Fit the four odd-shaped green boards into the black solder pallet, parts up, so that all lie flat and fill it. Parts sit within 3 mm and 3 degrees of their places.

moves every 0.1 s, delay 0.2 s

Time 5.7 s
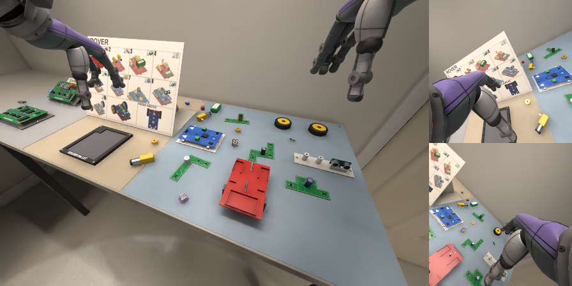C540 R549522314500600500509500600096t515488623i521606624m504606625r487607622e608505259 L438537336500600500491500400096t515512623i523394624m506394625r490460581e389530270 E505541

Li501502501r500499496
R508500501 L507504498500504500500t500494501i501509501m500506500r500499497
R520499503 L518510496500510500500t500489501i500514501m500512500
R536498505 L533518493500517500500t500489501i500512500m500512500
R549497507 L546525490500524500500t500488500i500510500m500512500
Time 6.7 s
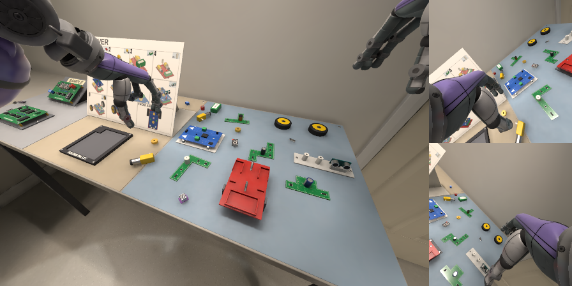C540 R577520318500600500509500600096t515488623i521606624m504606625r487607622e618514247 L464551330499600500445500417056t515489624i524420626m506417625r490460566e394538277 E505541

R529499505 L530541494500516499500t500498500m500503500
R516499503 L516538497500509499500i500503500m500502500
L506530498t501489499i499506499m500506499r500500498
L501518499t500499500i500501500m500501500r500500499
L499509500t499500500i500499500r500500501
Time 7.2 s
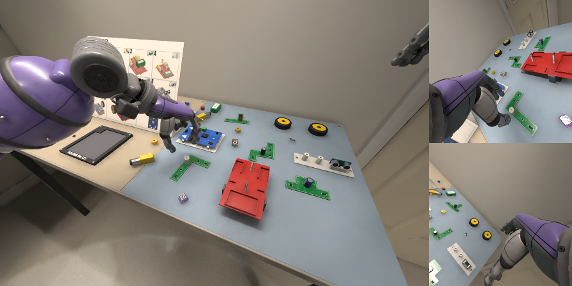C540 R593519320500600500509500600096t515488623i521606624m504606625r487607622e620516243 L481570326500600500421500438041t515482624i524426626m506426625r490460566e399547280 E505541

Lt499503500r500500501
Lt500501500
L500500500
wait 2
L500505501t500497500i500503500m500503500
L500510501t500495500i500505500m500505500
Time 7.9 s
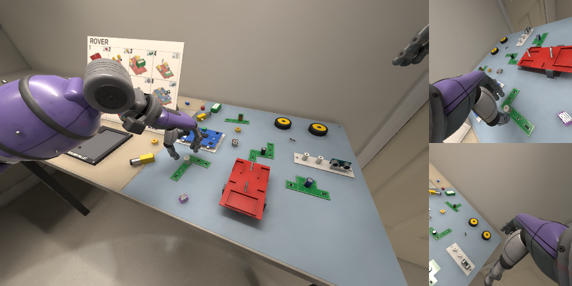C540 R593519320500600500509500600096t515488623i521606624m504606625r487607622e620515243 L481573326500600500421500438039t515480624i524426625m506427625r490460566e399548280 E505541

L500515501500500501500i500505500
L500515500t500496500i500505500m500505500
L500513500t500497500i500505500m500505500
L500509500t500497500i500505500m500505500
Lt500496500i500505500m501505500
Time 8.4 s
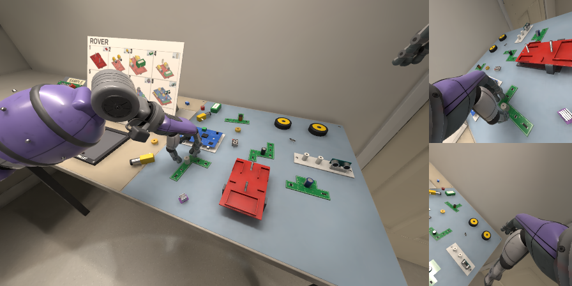C540 R593519320500600500509500600096t515488623i521606624m504606625r487607622e620515243 L481579327500600500421499438027t515475624i524433625m506433625r490460566e398551279 E505541

Lt500496500i500505500m501505500
L500500500t500496500i500505500m500505500
Lt500496500i500506500m500505500
Lt500496500i500506500m500505500
Lt499496500i500506500m500505500
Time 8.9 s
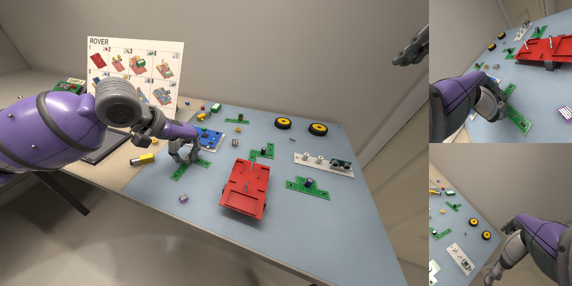C540 R593519320500600500509500600096t515488623i521606624m504606625r487607622e620515243 L481581327500600500421499438014t515469624i524440626m506441625r490460566e398551278 E505541

Lt500498499i500502499m500501499
L500498500t500496499m500501499r500500498
L500491500r500500497
L500482500r500500497
L500473500r500500498
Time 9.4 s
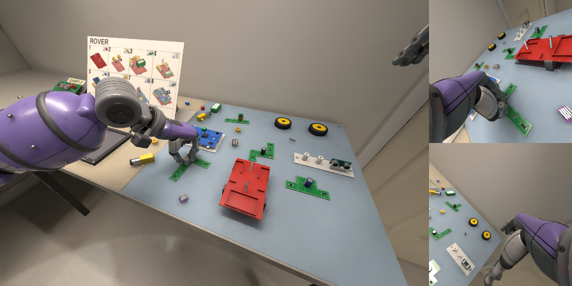C540 R593519320500600500509500600096t515488623i521606624m504606625r487607622e620516243 L481580327500600500421499438010t515468624i524444625m507443626r490460565e399551279 E505541

L500467500
L500467500e501483506
L500471500
L500478500
L500484500
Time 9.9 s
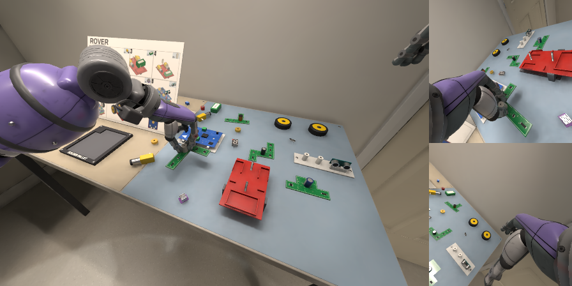C540 R593519320500600500509500600096t515488623i521606624m504606625r487607622e620515243 L481566326500600500421500438010t515468624i524443625m507443626r490460563e400544282 E505541

L500492500t501497499r500499499
hold
hold
L487500502500493500500
L472500504500485500500
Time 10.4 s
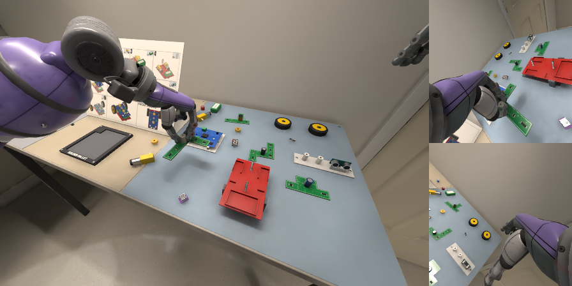C540 R593519320500600500509500600096t515488623i521606624m504606625r487607622e620516243 L481561326500600500421499438010t516468624i524443625m507443626r490459562e401542283 E505541

L455500507500476500500
L445500508500470500500
L440500509500468500500
L441500509500468500500
L439500509500467501500
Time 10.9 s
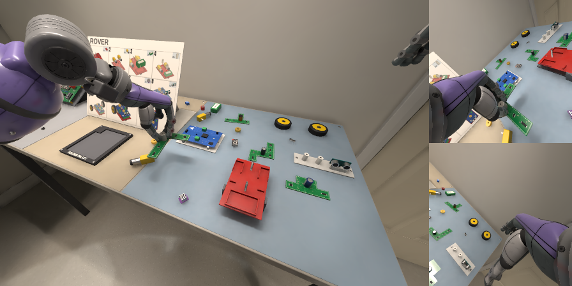C540 R593519320500600500509500600096t515488623i521606624m504606625r487607622e620516243 L462561329500600500448500414010t516468624i524443625m507443626r490459562e389540270 E505541

L440500509500467501500
L440500509500467501500
L439500509500467500500e491492482
L439500509500467500500e492492484
L439500509500467501500
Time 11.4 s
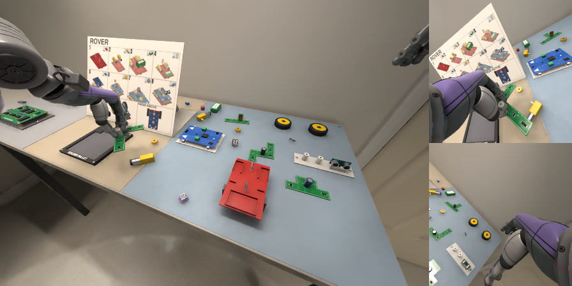C540 R593519320500600500509500600096t515488623i521606624m504606625r487607622e620516243 L431561334500600499505499400010t516468624i524443625m507443626r490459562e381537258 E505541

L440500509499467501500
L441503509499468500500
L451515508500474500500
L463527506500480501500
L482529503500490501500
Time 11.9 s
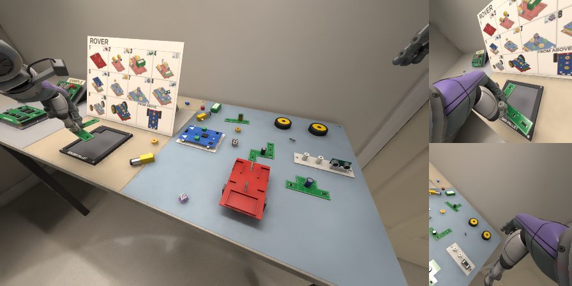C540 R593519320500600500509500600096t515488623i521606624m504606625r487607622e620515243 L400561338501600499559498419010t516468624i524443625m507443626r490459562e380536254 E505541

L494525501500496501500m499502498
L500515500
L501507500
hold
hold
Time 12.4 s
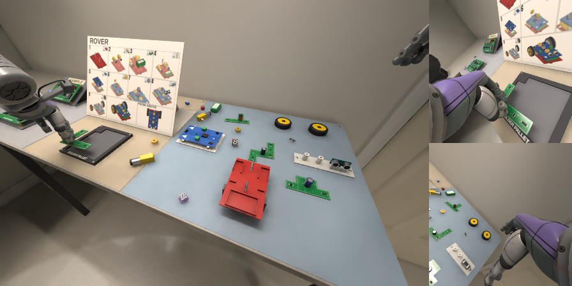C540 R593519320500600500509500600096t515488623i521606624m504606625r487607622e620515243 L393573339501600499569499428010t516468624i524443625m506443625r490459562e380537253 E505541

L500500500
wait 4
L499504500503505496500t499497499m501501500
L499508500505509493500
L499510499504507494500
L500511499502504496500
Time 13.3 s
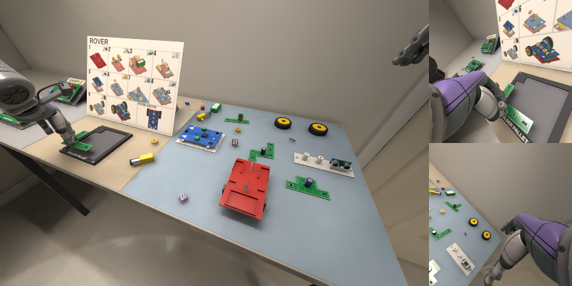C541 R593519320500600500509500600096t515488623i521606624m504606625r487607622e620515243 L393575340505600502564498423010t515468624i524443625m507442625r490459562e378536249 E505541

L500510500
L500508500
L500505500
L500504500
L500503500
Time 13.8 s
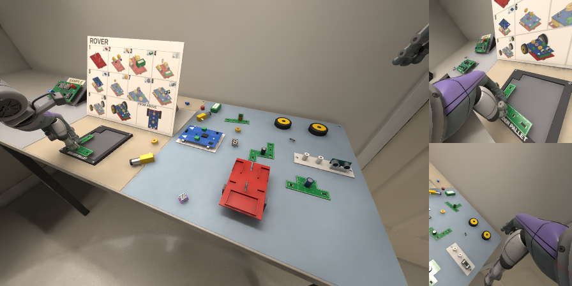C540 R593519320500600500509500600096t515488623i521606624m504606625r487607622e620515243 L393579340509600504561498421010t515468624i524443625m507442625r490459562e377536247 E505541

hold
hold
L499501499
hold
hold
L499501500
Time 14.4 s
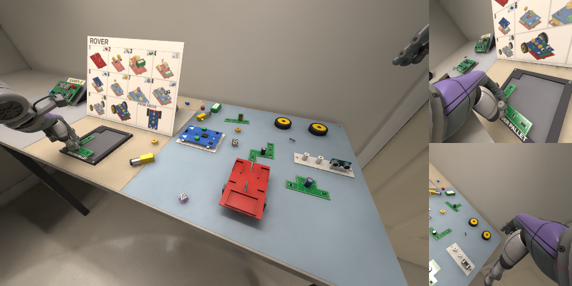C540 R593519320500600500509500600096t515488623i521606624m504606625r487607622e620515243 L393579339509600504561498421010t515468624i524443625m507442625r490459562e377536247 E505541

hold
hold
Lt501497500i499502500
L500501500
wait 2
L500499500500499500500
L500497500
L501497500500497500500
L501498501500495500500
L501499501500495500500
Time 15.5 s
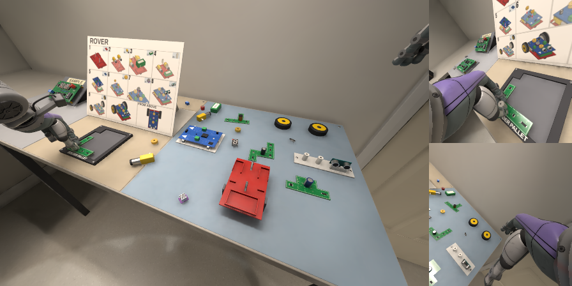C540 R593519320500600500509500600096t515488623i521606624m504606625r487607622e620515243 L393579339509600504562498422010t516468625i524443626m507443625r490459562e377536247 E505541

L500501501
L500502500
L500503499
hold
L500501500
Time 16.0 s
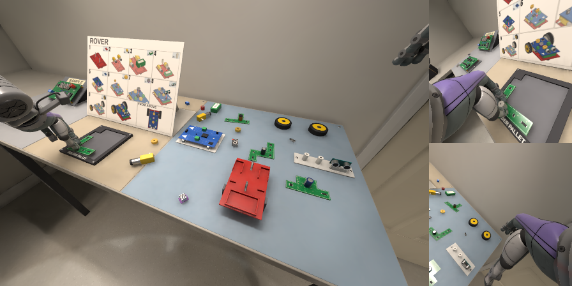C540 R593519320500600500509500600096t515488623i521606624m504606625r487607622e620515243 L393579339508600504566497425010t516468625i524443626m507443625r490459562e378537248 E505541

hold
hold
hold
L500499500
L500497500
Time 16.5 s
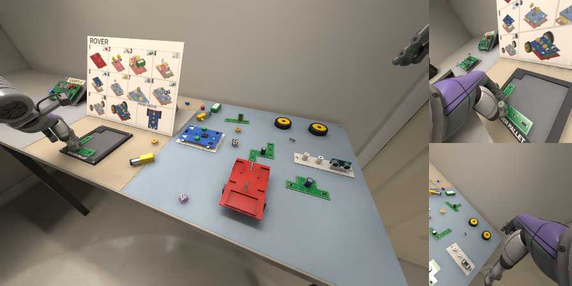C540 R593519320500600500509500600096t515488623i521606624m504606625r487607622e620515243 L393580339508600504566497425010t516468625i524443626m507443625r490459562e378537248 E505541

L500496500500501500500
L500497501500502500500
L500500501
L500502500
L500503500
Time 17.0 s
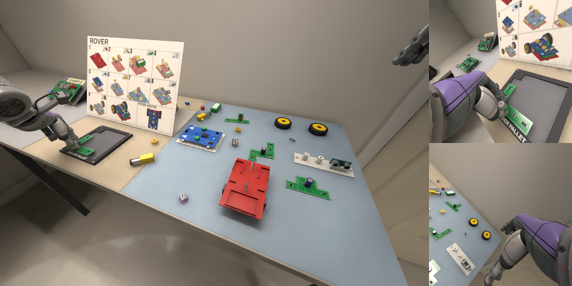C540 R593519320500600500509500600096t515488623i521606624m504606625r487607622e620515243 L393579340508600504565497424010t516468625i524443626m507443625r490459562e378537248 E505541

L500502500
L500502500
hold
hold
hold
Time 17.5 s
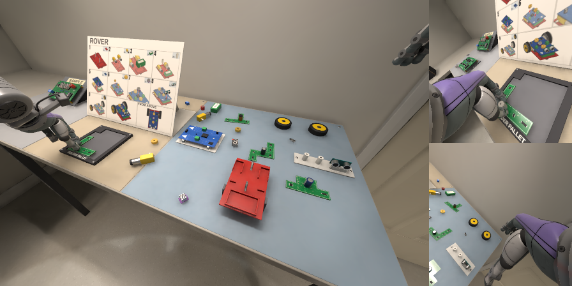C540 R593519320500600500509500600096t515488623i521606624m504606625r487607622e620515243 L393580340508600504565498424010t516468625i524443626m507443625r490459562e378537248 E505541

hold
L500496500
L500493500
L500493500
hold
hold
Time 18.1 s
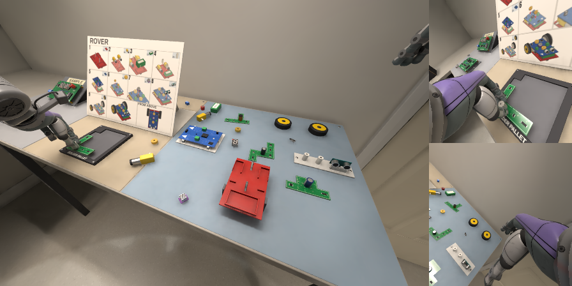C540 R593519320500600500509500600096t515488623i521606624m504606625r487607622e620515243 L393578339508600504565497424010t516468625i524443626m507443625r490459562e378536248 E505541

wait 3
Lt500496499i500503499
hold
hold
L501501500502500503500
L502503499504501504500
L501503499503501503500
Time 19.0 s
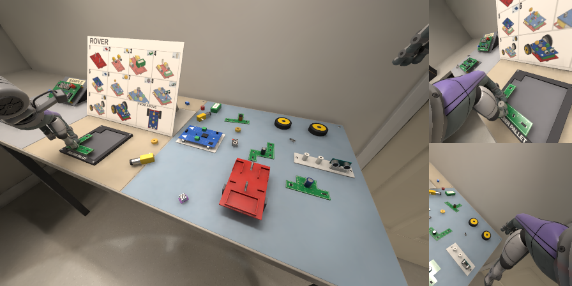C540 R593519320500600500509500600096t515488623i521606624m504606625r487607622e620515243 L393578340508600504565498424010t516468625i524444626m507443625r490459562e378536248 E505541

L500503499
L500503500
L500503500
L500502500
L499502500
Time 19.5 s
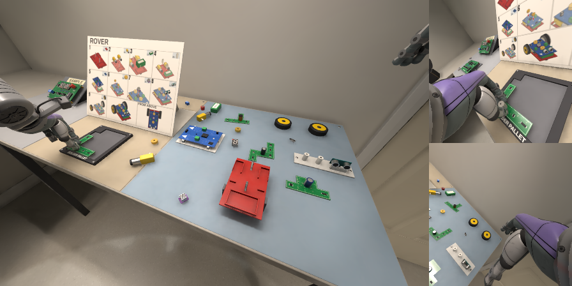C540 R593519320500600500509500600096t515488623i521606624m504606625r487607622e620515243 L393579339504600508564503424010t516468625i524444626m507443625r490459562e377536247 E505541

hold
hold
L499500499
hold
hold
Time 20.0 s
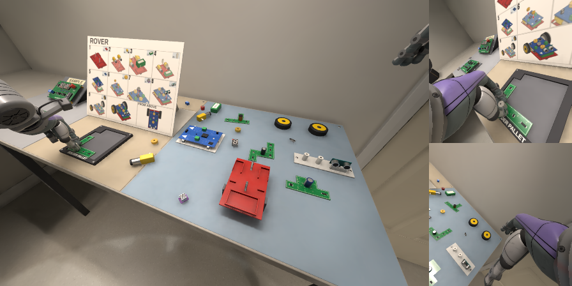C540 R593519320500600500509500600096t515488623i521606624m504606625r487607622e620515243 L393580339504600507565503424010t516468625i524444626m507443625r490459562e377536246 E505541

hold
hold
Lt500498499i499501499m500501500
Lt501500500i500501500m500501500
Lt500501500i500499500m500499500
Lt500502500i500498500m500498500
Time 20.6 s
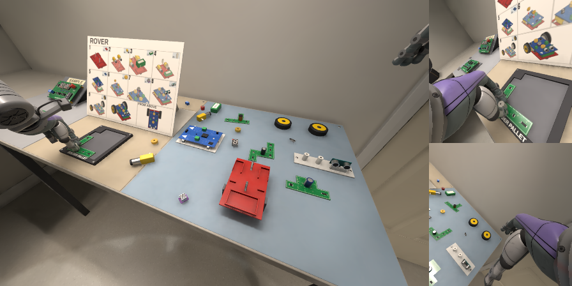C540 R593519320500600500509500600096t515488623i521606624m504606625r487607622e620515243 L393580339504600507565503424011t516469624i524443626m507443625r490459562e377536246 E505541

Lt500502500i500497500m500497500
Lt500503500i500497500m500496500
Lt500506500i500490500m500492500r500501502
Lt499503500i500492500r500501503
Lr500501503
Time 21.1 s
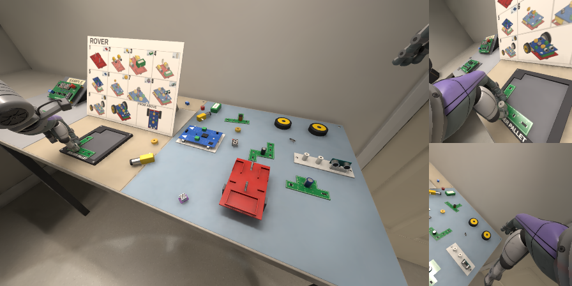C540 R593519320500600500509500600096t515488623i521606624m504606625r487607622e620515243 L393580339504600507564503424020t516473625i524438626m507438625r490459562e377536246 E505541

Lr500500502
hold
Lr500500501
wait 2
L500485500t500504499i500495499m499495500
L501469500t500508499i500493499m499493500
L505456500t500506500
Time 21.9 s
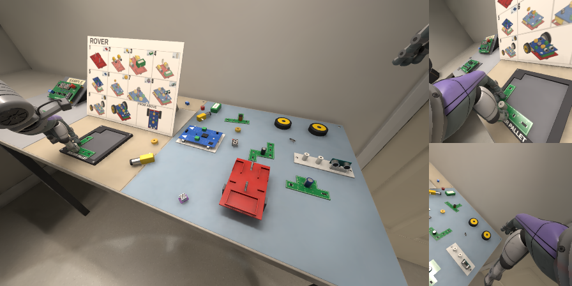C540 R593519320500600500509500600096t515488623i521606624m504606625r487607622e620515243 L393578339504600507565503424028t515475624i524432626m507432625r490460566e377536246 E505541

L513454500m500497500e504496514
L533465500499501500500e508500523
L553479499499502501500e512503531
L565493498499503501500
L566498498499503501500
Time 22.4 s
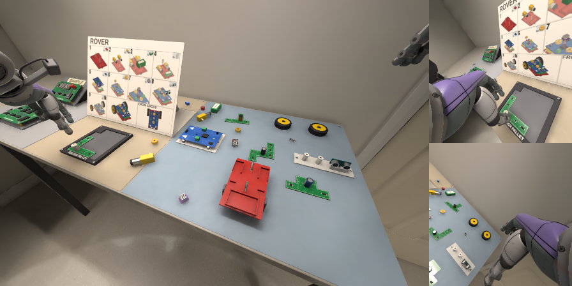C540 R593519320500600500509500600096t515488623i521606624m504606625r487607622e620516244 L405560339504600507563503423040t515481624i524426625m506426625r490460566e380536255 E505541

L568500498499503500500
L567501498498503500500e529505543
Re500497498 L567500499498503500500e532493542
L568500498499503501500e533482539
L568500498499503501500e537473537
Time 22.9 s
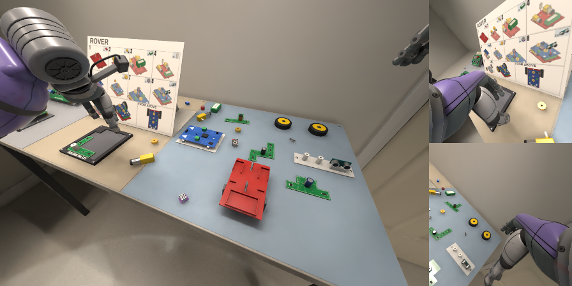C541 R593519320500600500509500600096t515488623i521606624m504606625r487607622e620515243 L440559338503600505559502420040t515481624i524426625m506426625r490460566e394538276 E505541

L569501498499503500500e541466534
L567500498499503500500e545462530
Re500501500 L567499498499503500500e549461526
L567500498499503500500e554460521
L566500498499503500500e557461515
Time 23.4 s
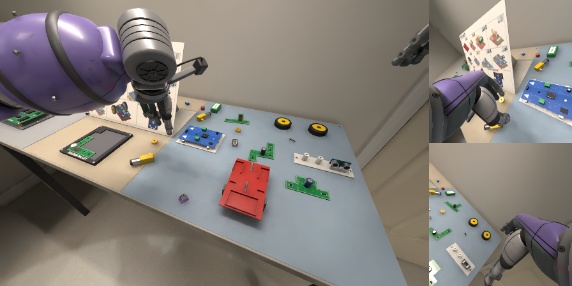C540 R593519320500600500509500600096t515488623i521606624m504606625r487607622e620515243 L475559337502600503555502417040t515481624i524426625m506426625r490460566e416521293 E505541

L567500498499503500500e562473513
L566500498499503500500e563479508
L567500498499503500500e565487505
L566499498500503500500e564494501
L568501497499504500500e565502498
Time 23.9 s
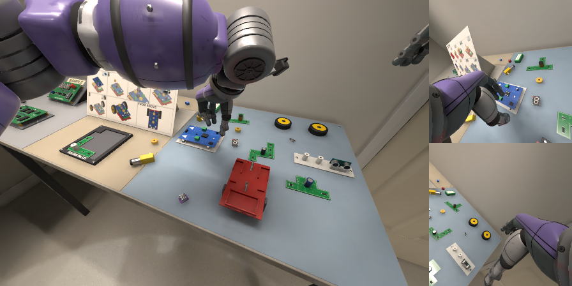C541 R593519320500600500509500600096t515488623i521606624m504606625r487607622e620515243 L509559336501600501551501414040t515481624i524426625m506426625r490460566e447507299 E505541

L563505498499503501500e561510495
L551519498500503500500e549521497
L533532499e532528500
L517534500e515530503
L505524500e504521504
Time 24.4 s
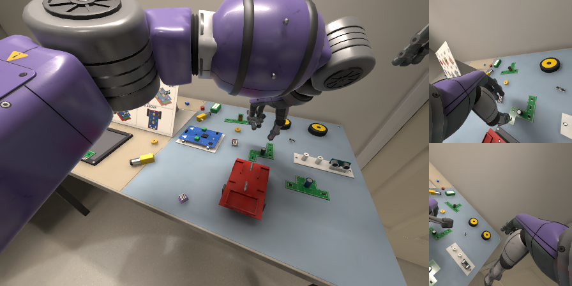C540 R593520320500600500509500600096t515488623i521606624m504606625r487607622e620515243 L537566335500600500547500412040t515481624i524426625m506426625r490460566e475514298 E505541

L500514500500500500500e500512502
L499507500
L500502500
hold
hold
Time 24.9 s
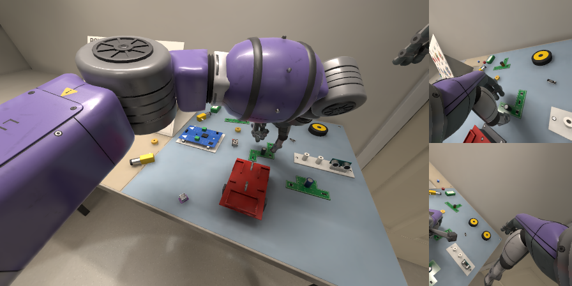C540 R593519320500600500509500600096t515488623i521606624m504606625r487607622e620515243 L539573335500600500547500412040t515481624i524426625m506426625r490460566e476520299 E505541

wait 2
L499505500t500494500i499504501m500505500
L499511501
L499515501t500494500i500504500m500505500e499513502
L499516500t500495500i500506500m500505500e499519503
L500513500t500496500i500506500m500505500
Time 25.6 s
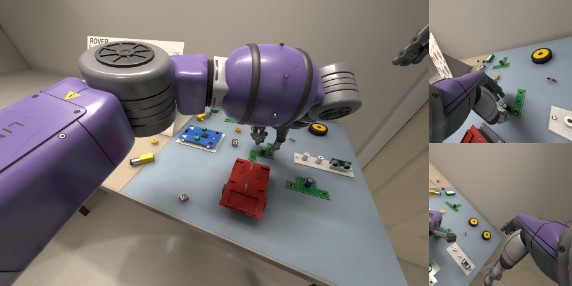C540 R593519320500600500509500600096t515488623i521606624m504606625r487607622e620515243 L538577335500600500547500412030t515475624i523429626m506431625r490460566e476522299 E505541

L500509500t500496500i500505500m500505500
Lt500496500i500506500m500505500
Lt500496500i500506500m500505500
Lt500496500i500506500m500505500
Lt500495500i500506500m500505500
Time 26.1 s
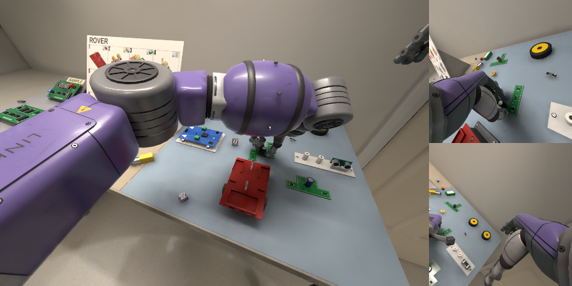C540 R593519320500600500509500600096t515488623i521606624m504606625r487607622e620514243 L538580335500600500547500412016t515469625i524438626m506439625r490460566e476526300 E505541

Lt500495500i500506500m500505500
Lt500495500i500506500m500505500
Lt500500499i500501499m500505500
L500499500t500495498i499504498m500501499
L500492500t500494498r500500498
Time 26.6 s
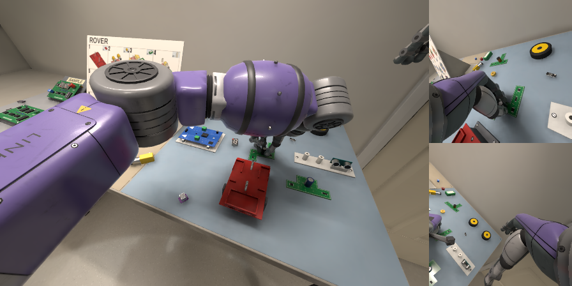C540 R593519320500600500509500600096t515488623i521606624m504606625r487607622e620514243 L538580335500600500547500412007t515466625i524444626m506445626r490460566e476526300 E505541

L500481500r500500497
L500471500t501494499m500501499e501482498
L500464500m500502499r500499498e500475497
L500465500e499478496
L500469500e501481496
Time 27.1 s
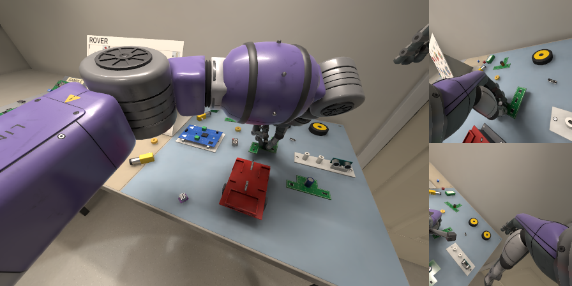C541 R593519320500600500509500600096t515488623i521606624m504606625r487607622e620514243 L538570335500600500547500412007t514465625i524444626m506444625r490460563e476520299 E505541

L500478500
L501483500
L500491500
hold
hold
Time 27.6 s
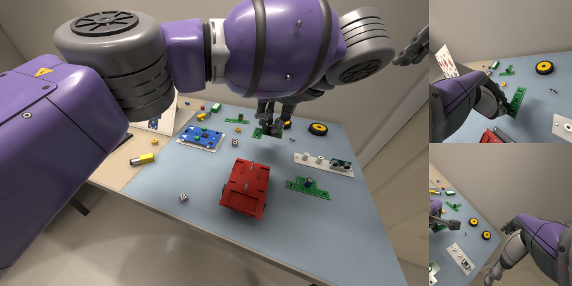C540 R593519320500600500509500600096t515488623i521606624m504606625r487607622e620515243 L538559335500600500547500412007t514465625i524444626m506444625r490459562e476514297 E505541

hold
L486500502500505500500t503495499r500500499
L469500503500510500500
L450500506500515499500
L438500507500519500500e420499506
L432500507500521500500e413501498
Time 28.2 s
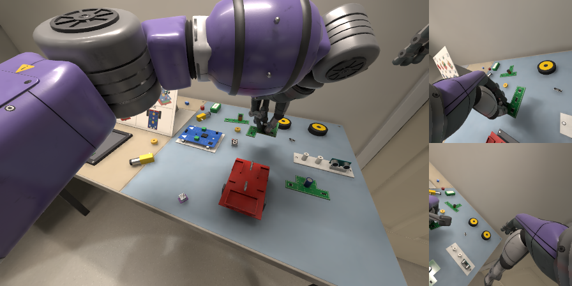C540 R593519320500600500509500600096t515488623i521606624m504606625r487607622e620515243 L530559336500600500539501408007t515466625i524444626m506444625r490459561e461514301 E505541

L434500506499521500500e417504489
L434500507499521500500e420508481
L431500508500521500500e420511472
L432499507500521500500e429512466
L432500507500521500500
